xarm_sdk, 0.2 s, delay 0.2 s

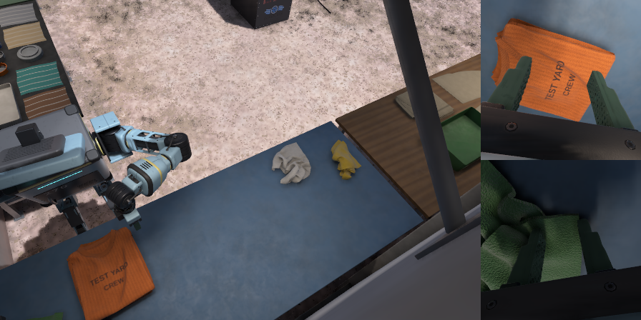R 471 -439 818, 7 0 -100, -100 1 -7, 35. L 442 183 1145, 1 0 -100, 100 8 1, 60. Base. Camera 1042 213 2323, -45 33 -83, 52 85 6
right.set_servo_cartesian([470.6, -438.8, 817.5, -175.8, 0.0, -90.4])
right.set_gripper_position(274)
left.set_servo_cartesian([441.6, 182.8, 1145.3, 179.6, 0.2, 94.6])
left.set_gripper_position(466)
base.move(0.0, 0.0, 0.0)

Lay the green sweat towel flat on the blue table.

right.set_servo_cartesian([470.5, -438.7, 813.3, -176.0, -0.1, -90.5])
right.set_gripper_position(275)
left.set_servo_cartesian([441.8, 182.7, 1144.6, 179.7, 0.2, 94.6])
base.move(0.1, 0.0, 0.0)
